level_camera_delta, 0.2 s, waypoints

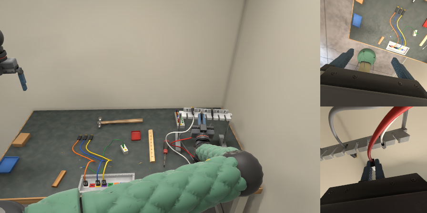R 237 721 994, 5 -33 94, -100 0 5, 10. L -601 478 824, 0 100 0, 99 0 16, 110. Camera 1003, 1 56 83, 100 -3 0

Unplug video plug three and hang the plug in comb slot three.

R504503541500500500490 L500500500500500500500
